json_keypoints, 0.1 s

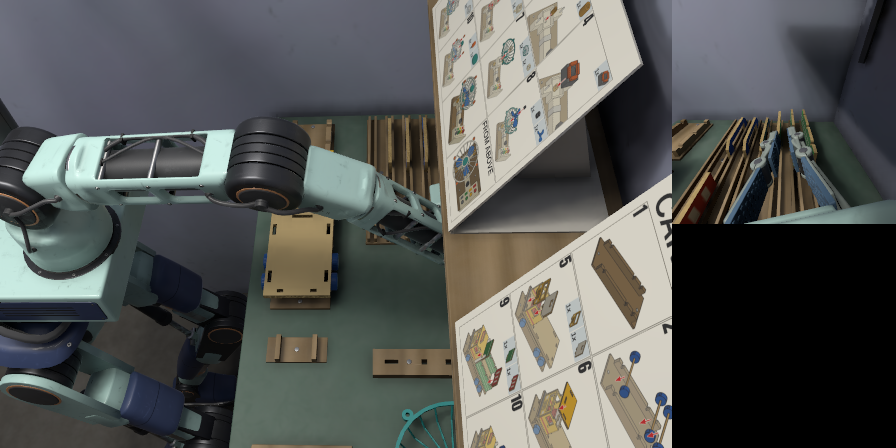R 635 233 93, -1 94 -33, 96 9 26, 15. Base. Camera 515 -562 1024, -8 57 -82, 100 3 -7
{"arm": {"points": [635.2, 119.5, 131.8, 617.7, 231.2, 88.0, 651.5, 234.5, 97.0]}, "base": [0.0, 0.0, 0.000]}

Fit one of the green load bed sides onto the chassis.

{"arm": {"points": [650.4, 134.1, 122.6, 633.4, 247.6, 83.3, 668.4, 248.3, 86.0]}, "base": [-0.2, -0.2, 0.000]}
